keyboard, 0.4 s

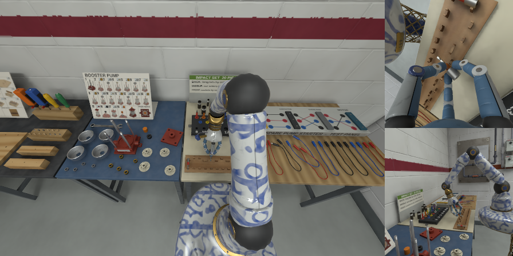R 101 668 372, -4 92 -38, 11 38 92, 16, tips 0 -14 145, 15 7 147, -16 7 146. Base. Camera 727, 0 78 63, 100 0 0

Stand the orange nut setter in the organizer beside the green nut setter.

> d42 r13 w55 i14 e7 l3 x15
